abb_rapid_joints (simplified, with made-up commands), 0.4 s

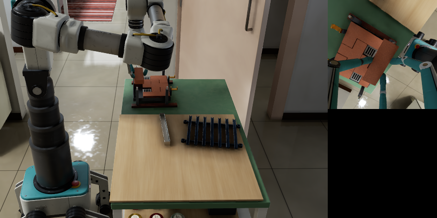R joints 84 18 -82 108 -98 98 93, 387 62 128, 0 -1 -100, -100 7 0, 41, tips 0 -31 199, 21 14 198, -21 14 199. Torso joints 310. Camera 264 -1342 840, 14 83 -53, 99 -16 2
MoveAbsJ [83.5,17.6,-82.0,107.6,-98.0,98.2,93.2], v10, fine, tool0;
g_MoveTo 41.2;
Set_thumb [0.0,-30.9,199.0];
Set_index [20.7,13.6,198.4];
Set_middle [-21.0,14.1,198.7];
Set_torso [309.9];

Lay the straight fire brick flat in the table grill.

MoveAbsJ [82.8,17.1,-82.3,107.8,-98.8,97.3,94.2], v30, fine, tool0;
g_MoveTo 26.3;
Set_thumb [0.0,-18.1,196.1];
Set_index [16.7,5.5,196.4];
Set_middle [-14.0,1.1,194.7];
